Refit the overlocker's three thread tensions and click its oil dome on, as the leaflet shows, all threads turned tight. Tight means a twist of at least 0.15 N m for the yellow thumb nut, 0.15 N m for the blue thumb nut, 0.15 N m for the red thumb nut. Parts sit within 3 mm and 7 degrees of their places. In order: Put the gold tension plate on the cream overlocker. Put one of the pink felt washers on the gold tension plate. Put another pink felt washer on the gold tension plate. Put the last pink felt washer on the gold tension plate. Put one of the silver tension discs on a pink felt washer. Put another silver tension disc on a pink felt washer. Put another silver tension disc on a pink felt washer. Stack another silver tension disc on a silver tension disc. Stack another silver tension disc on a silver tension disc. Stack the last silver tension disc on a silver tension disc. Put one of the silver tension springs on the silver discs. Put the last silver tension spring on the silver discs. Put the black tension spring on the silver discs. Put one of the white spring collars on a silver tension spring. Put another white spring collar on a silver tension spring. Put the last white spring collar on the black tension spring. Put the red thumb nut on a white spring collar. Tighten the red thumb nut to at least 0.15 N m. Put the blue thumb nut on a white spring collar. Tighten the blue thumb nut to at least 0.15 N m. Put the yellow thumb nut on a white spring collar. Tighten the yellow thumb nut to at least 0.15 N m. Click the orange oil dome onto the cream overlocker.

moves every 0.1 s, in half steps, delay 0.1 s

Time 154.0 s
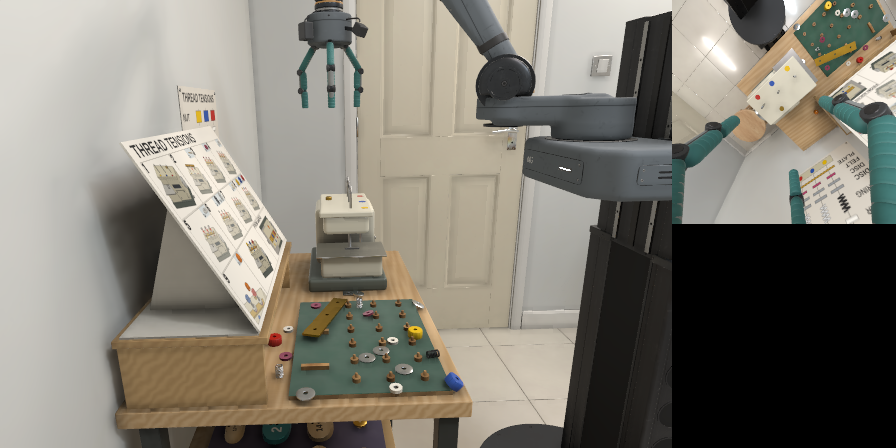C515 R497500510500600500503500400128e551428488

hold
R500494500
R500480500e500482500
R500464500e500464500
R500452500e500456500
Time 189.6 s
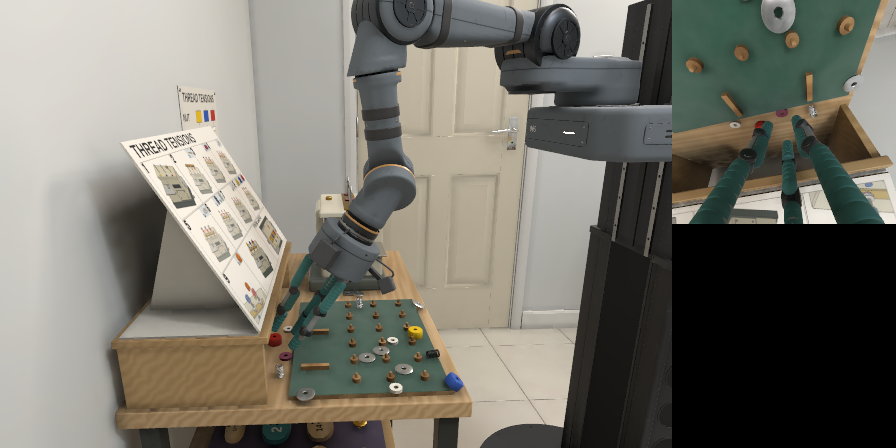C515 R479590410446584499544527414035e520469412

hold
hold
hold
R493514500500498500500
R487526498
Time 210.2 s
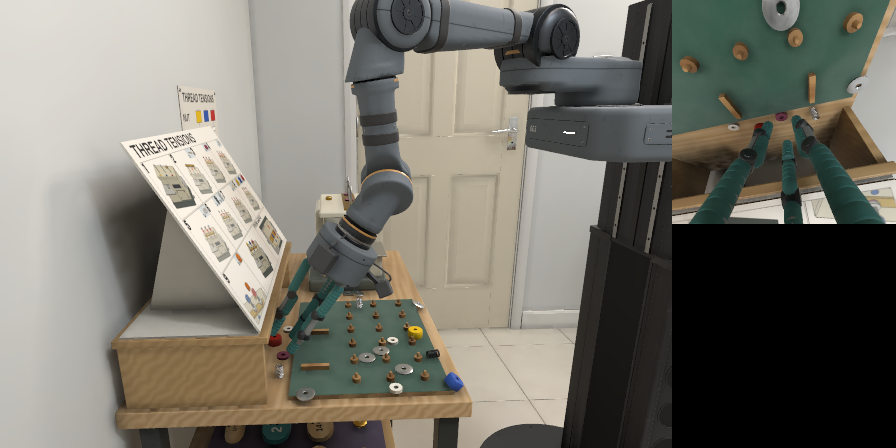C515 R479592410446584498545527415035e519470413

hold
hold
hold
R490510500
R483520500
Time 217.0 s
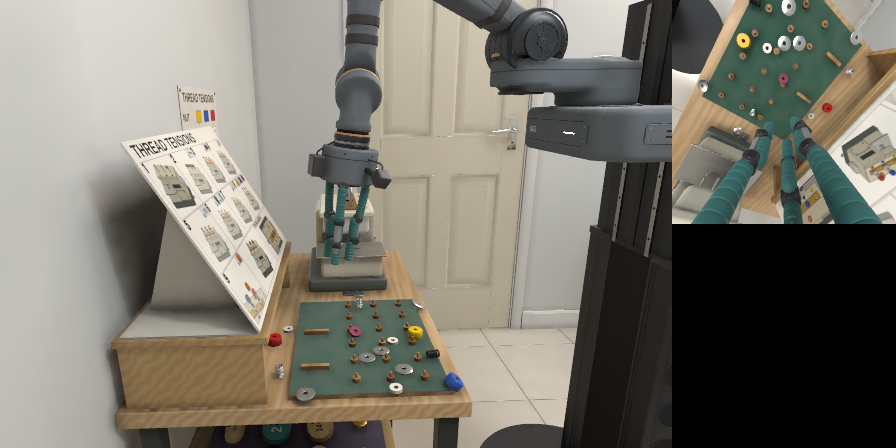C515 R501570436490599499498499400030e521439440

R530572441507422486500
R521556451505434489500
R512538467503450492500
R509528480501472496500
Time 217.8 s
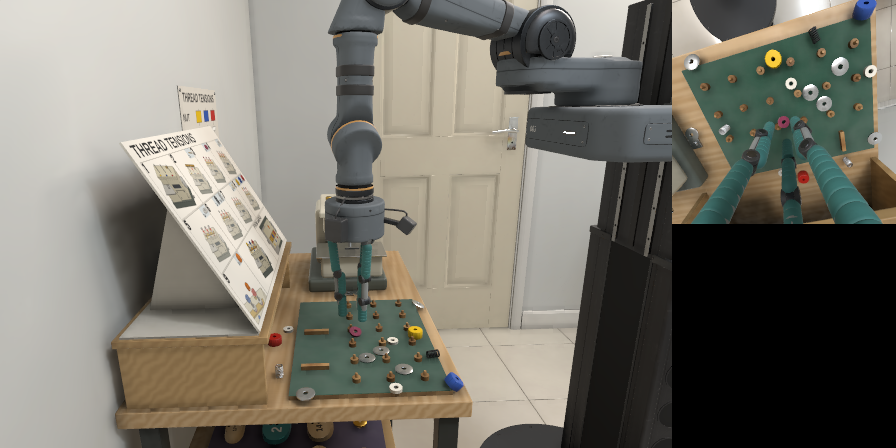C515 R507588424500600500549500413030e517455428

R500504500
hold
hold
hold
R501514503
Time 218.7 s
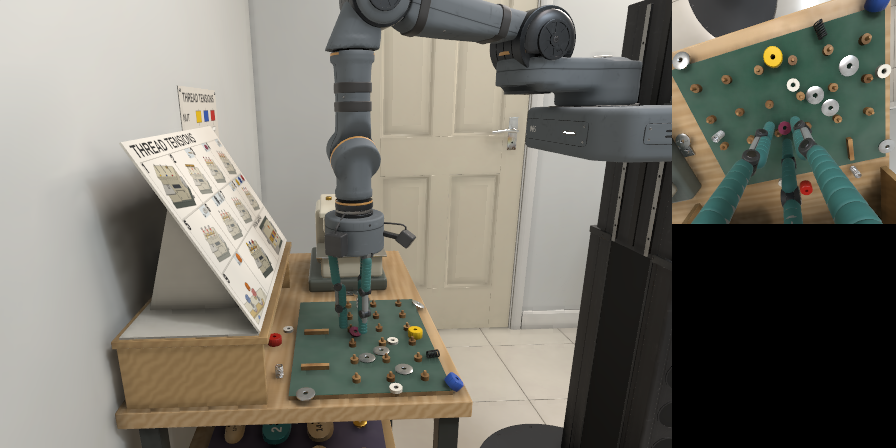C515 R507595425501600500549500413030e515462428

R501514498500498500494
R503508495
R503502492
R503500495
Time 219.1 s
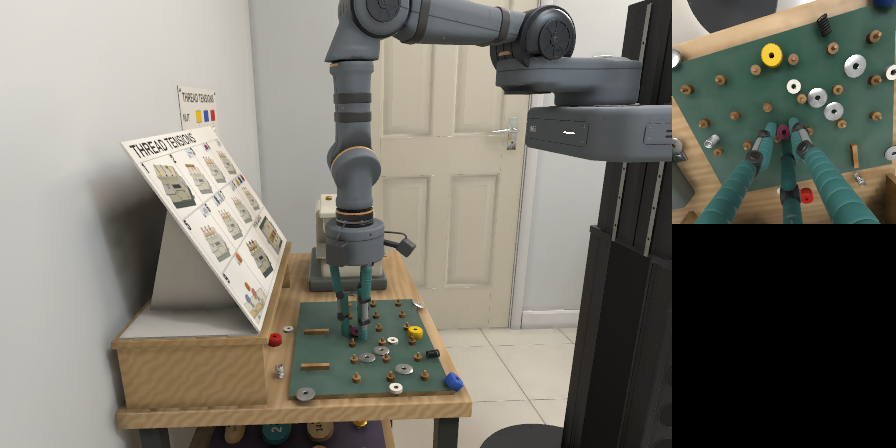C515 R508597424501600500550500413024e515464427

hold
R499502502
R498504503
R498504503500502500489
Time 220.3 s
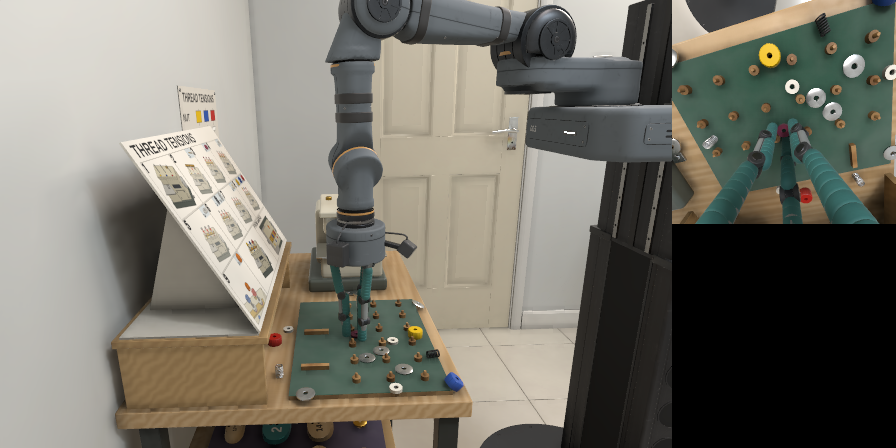C515 R508597424500600500550500413020e515464427

hold
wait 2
R502488501
R501472503
R499446512
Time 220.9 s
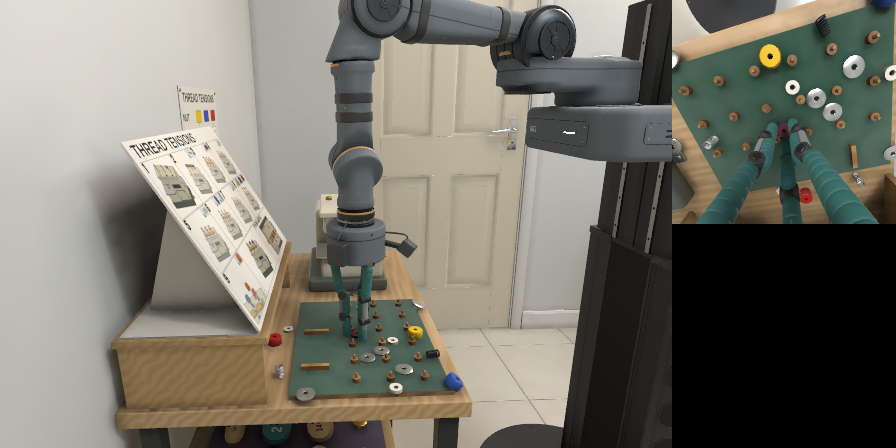C515 R508595424500600500550500413020e515461427

R500428524
R500422546
R502428564
R500430575e521432562
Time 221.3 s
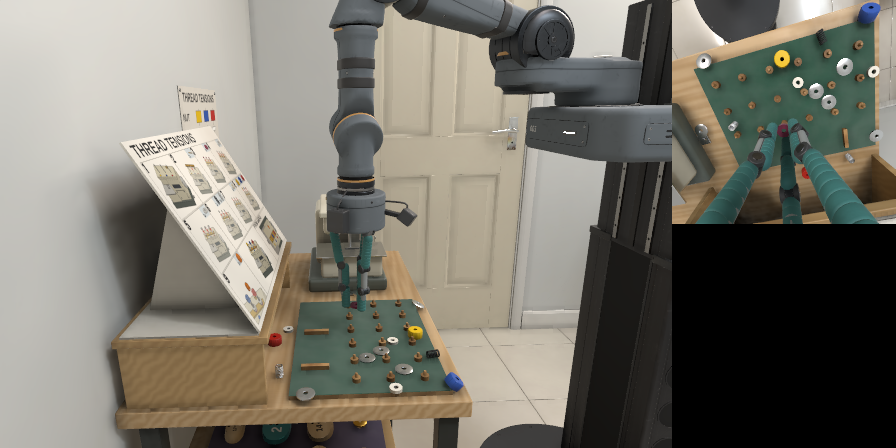C515 R508580431500600500550500413020e518446436

R499430577e530436563
R500428575e535438562
R501428573e536440561
R501430578
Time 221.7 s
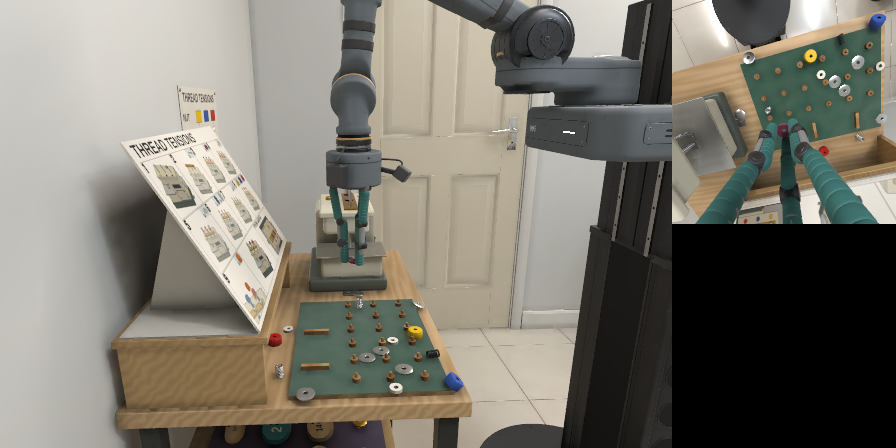C515 R507565447500600500550500413020e525432450

R499430577
R500430575
R499430577503500499500
R499434579
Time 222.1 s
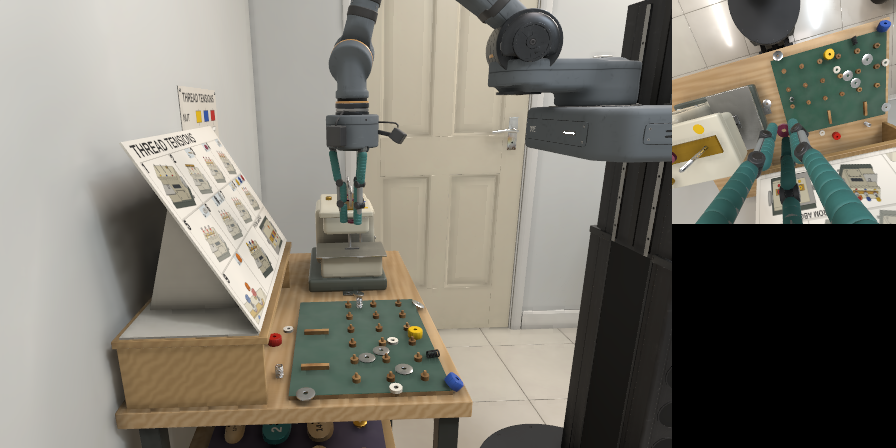C515 R507549463500600500550500413020e535421461

R499440584
R498454593
R498470595
R498484578
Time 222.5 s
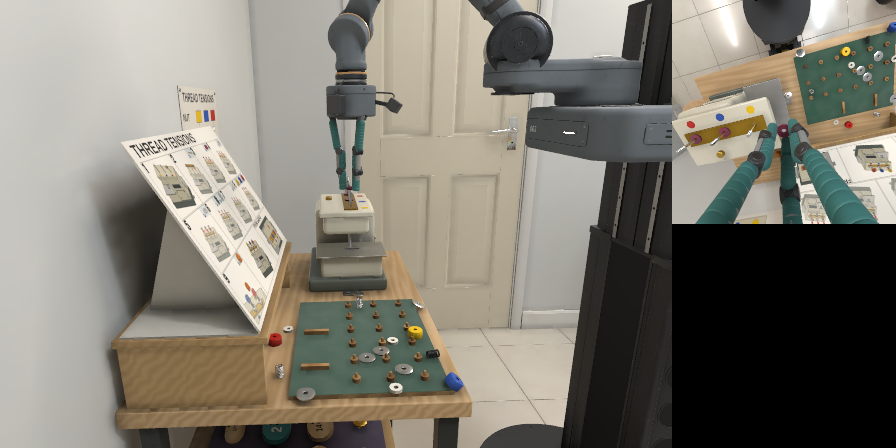C515 R507537481500600500550500413020e542416473

R499494555
R500504529
R499510512
hold
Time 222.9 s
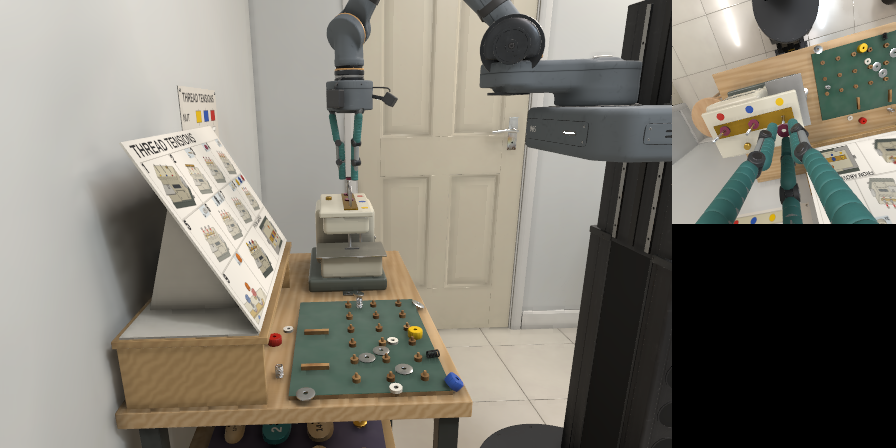C515 R507537491500600500550500413020e542417478

hold
R500500500
hold
hold
R500508500
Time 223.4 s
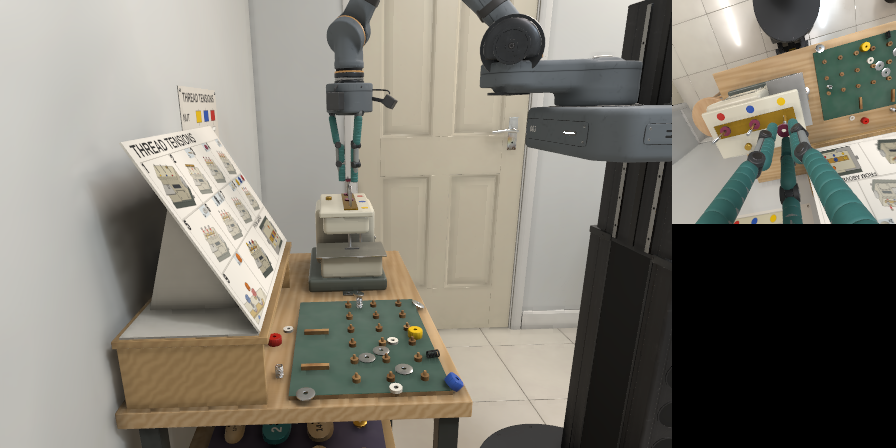C515 R507537492500600501550500413020e542417478

R500512500500502500500
R500512500500514500500
R500508500500526500500
R498508499499532502500
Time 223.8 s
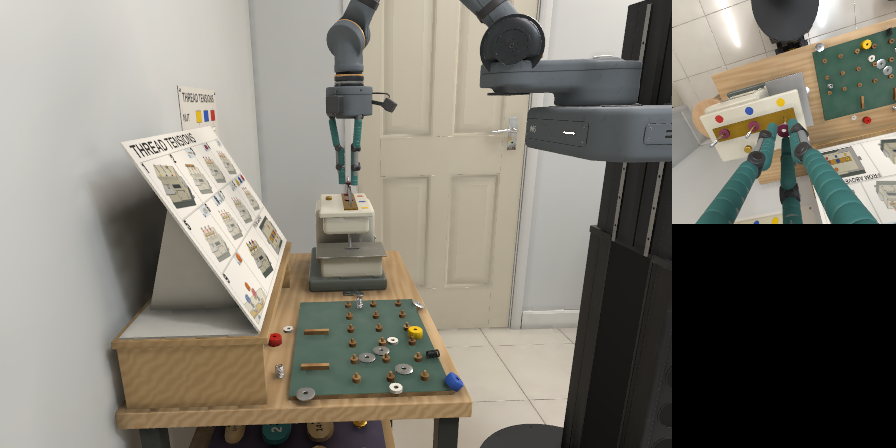C515 R507540492500600500543500410020e540419478

R498508499499534502500
R500508500500536500500
R500508500500532500500
R499508502500520500500
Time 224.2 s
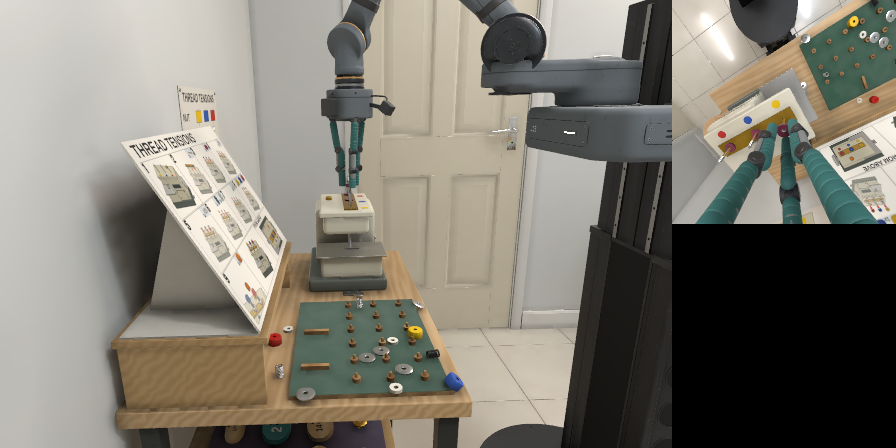C515 R507541492500600500519500402020e540419478

hold
hold
R499524502
R499546502
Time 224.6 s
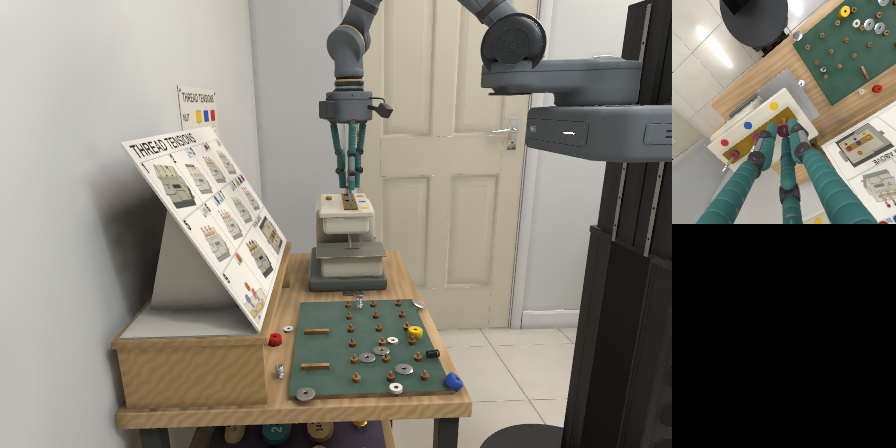C515 R507542492500600500513500401020e538421479

R499550502
R499538502
R499520502
hold
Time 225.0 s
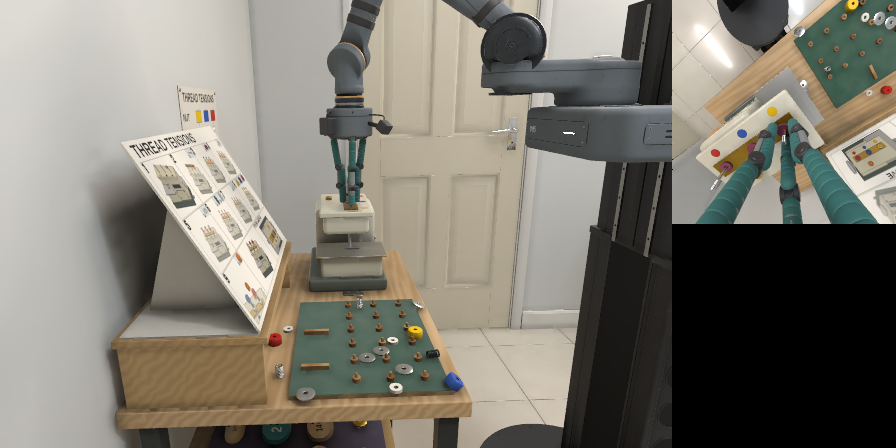C515 R507552492500600500513500401020e534426481

hold
R499500502500500500510
hold
hold
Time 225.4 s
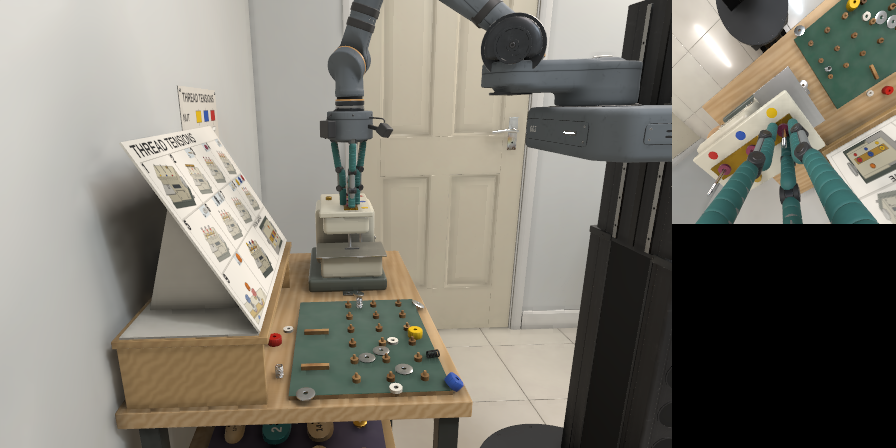C515 R507552492500600500513500401023e533426481

hold
R501494498
R501460498
R500428493500500500508
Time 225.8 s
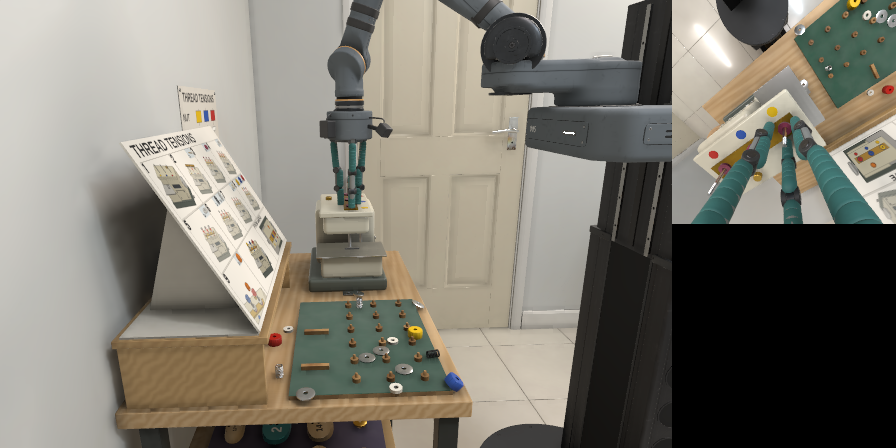C515 R507551492500600500513500401030e535424480

R496434466500502500500
R492460434501504498500
R483494407501504498500
R482518394500504500500
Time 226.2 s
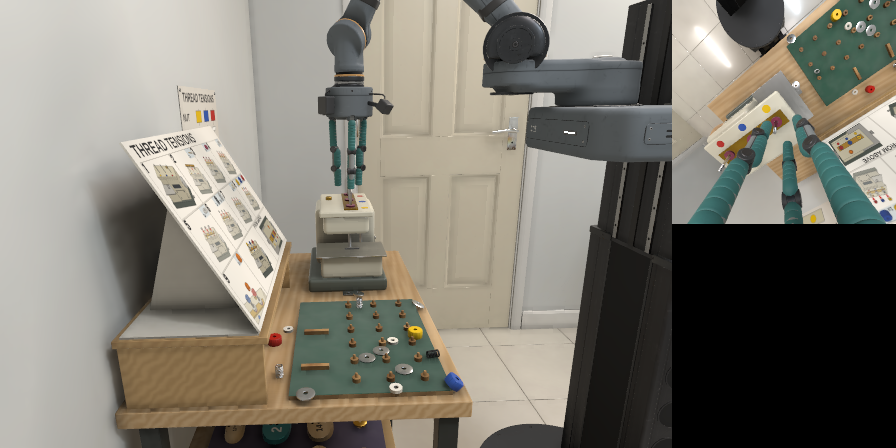C515 R505539482500600501511501401038e540418469

R482536394498506499500
R485544398498508499500
R483548399500508500500
R482548398499506502500
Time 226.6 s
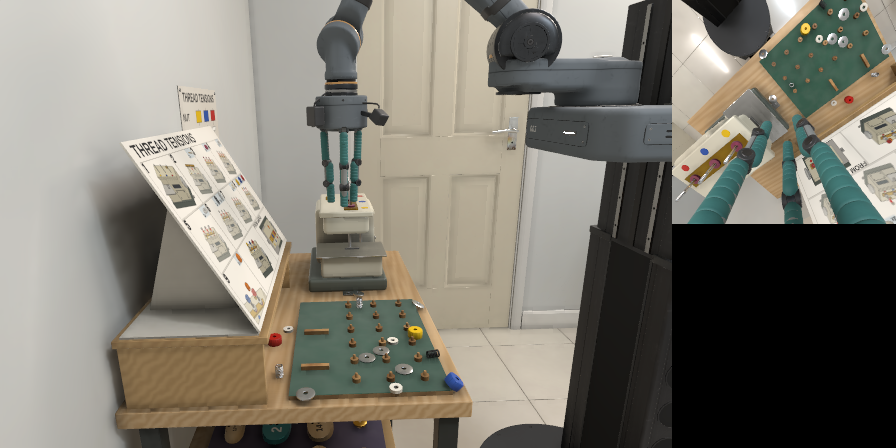C515 R502547460501600500506500400038e532424454

R482548398499506502500
R484548402499506502500
R484548402499506502500
R482550401499506502500
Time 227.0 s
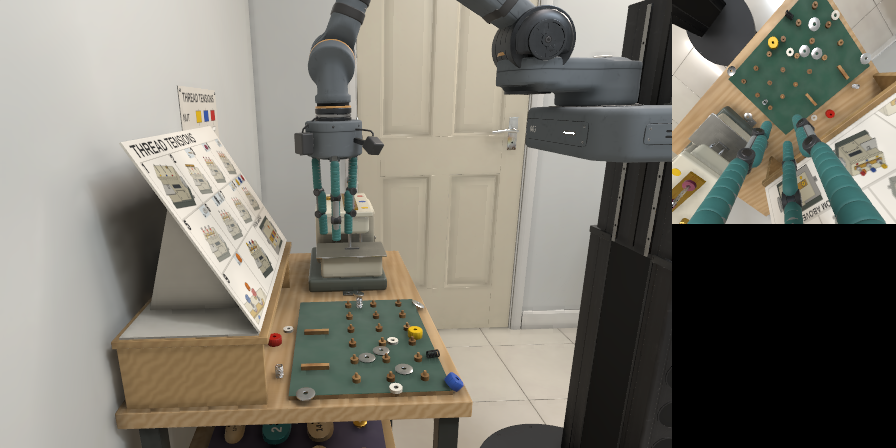C515 R498558438501600501502501400038e526433439

R482550398499508502500
R482548398499508502500
R483548399499506502500
R484548402499506502500
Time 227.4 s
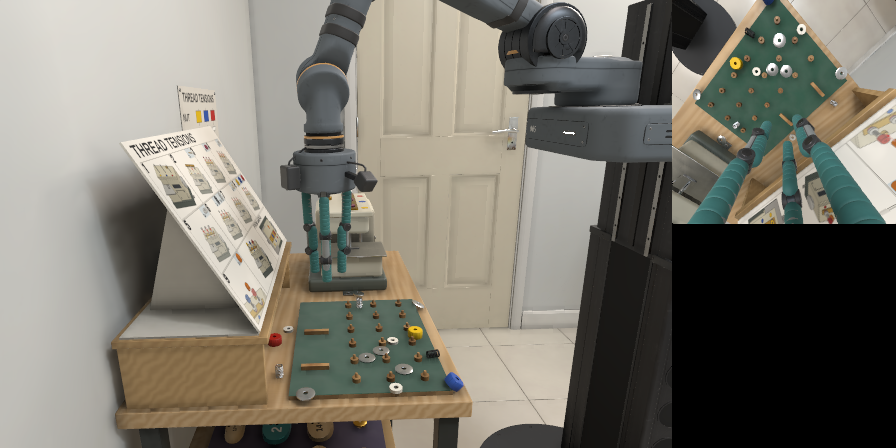C515 R494569416501600501496501400038e523445422

R482548401499506502500
R481548400499506502500
R481548403499506502500
R483546411498504503500
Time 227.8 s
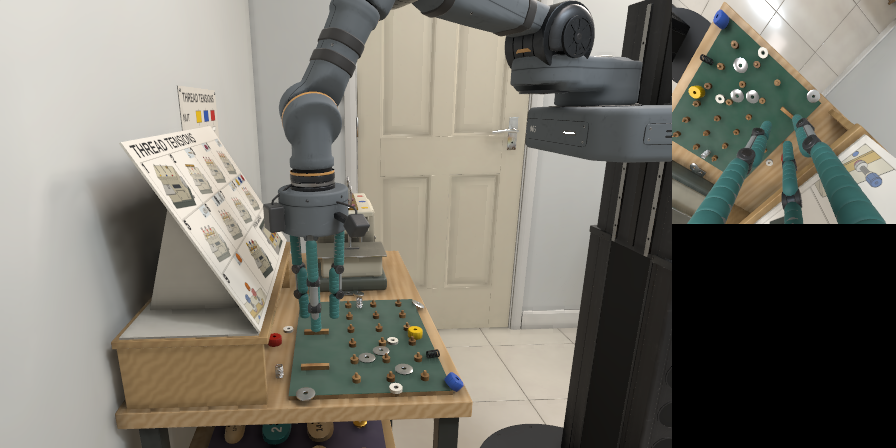C515 R491579395501600501491502400038e523461408

R488536436498504503500
R492528461
R494520484
R496516495
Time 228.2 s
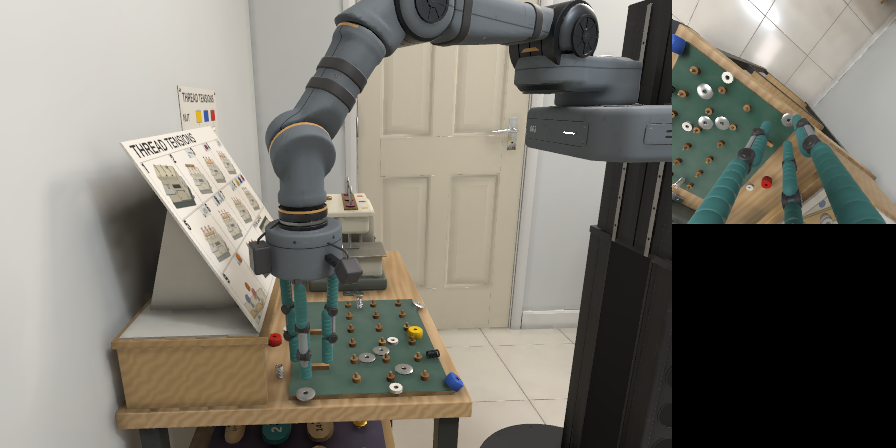C515 R489587383500600501488501401038e525471402

hold
R500504500
hold
hold
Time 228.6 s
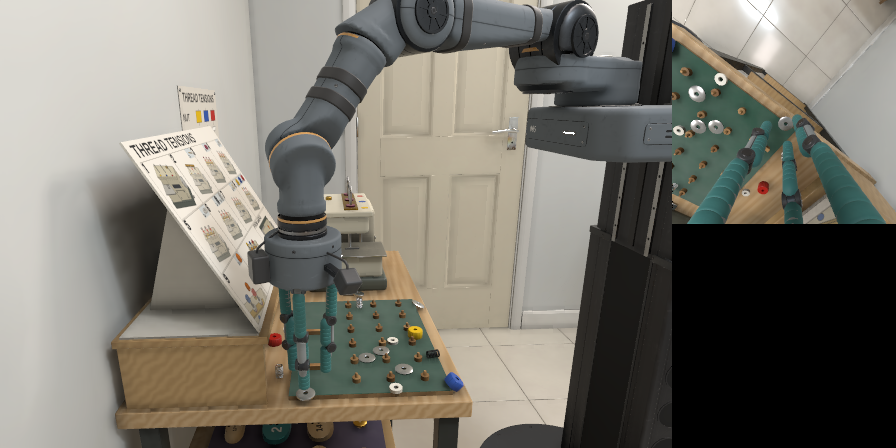C515 R489589382500600501489501401038e525472402

hold
R496514502498500499500
R491530503
R493536503
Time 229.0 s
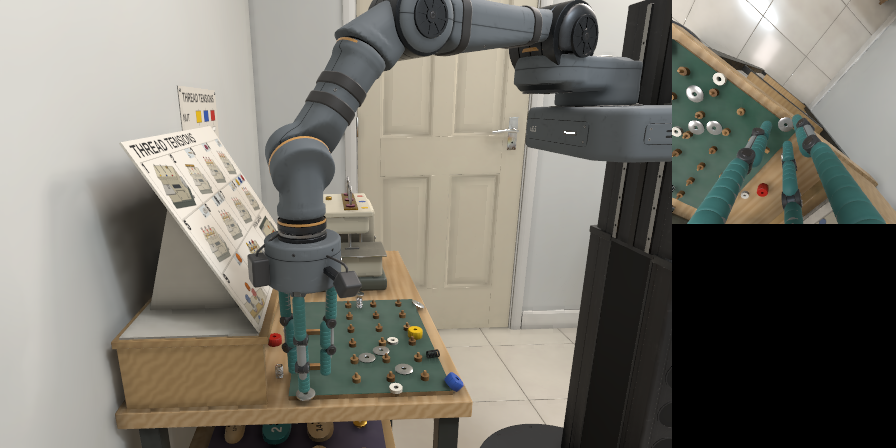C515 R488592383500600500489500401038e524475403

R497532501
R498524499
R500516500
hold
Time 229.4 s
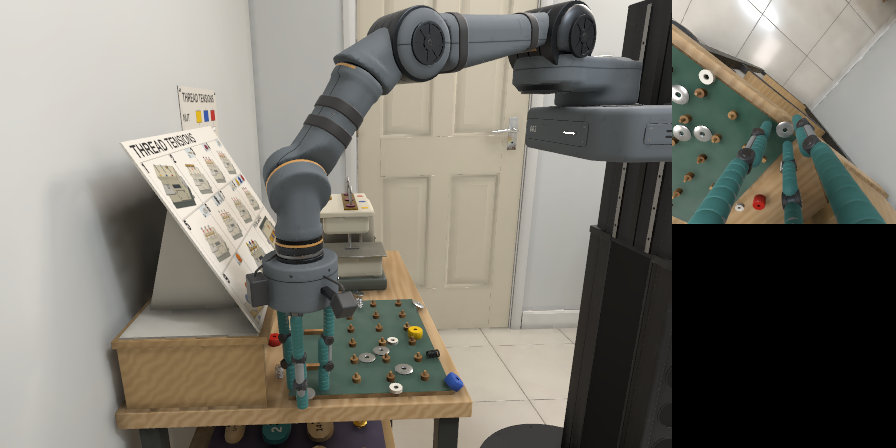C515 R488597383500600500489500401038e524481404

R499506502
R499506502500500500481
hold
hold
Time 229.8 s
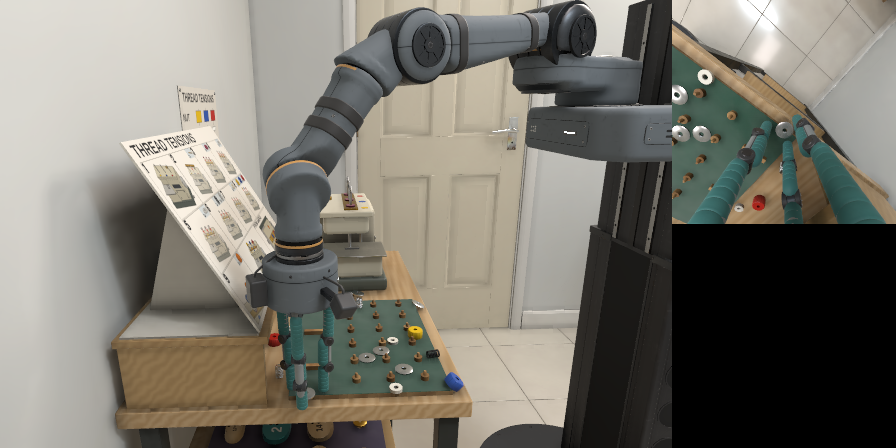C515 R488597383500600500489500401035e524481404

hold
hold
hold
hold
